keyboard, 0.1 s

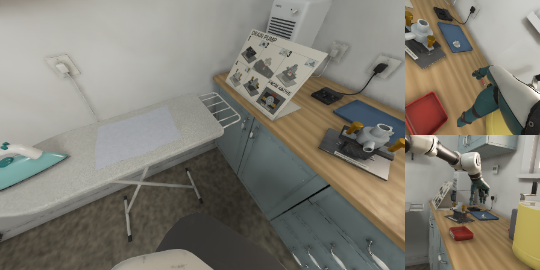R 681 296 49, 0 100 0, 51 0 86, 96, tips 15 -12 123, 24 105 124, 6 106 125, -10 40 66, -22 39 60. Base. Head 31 45. Camera 484, -4 76 65, 100 5 0

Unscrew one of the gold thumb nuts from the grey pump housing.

B -2 -1 0.8
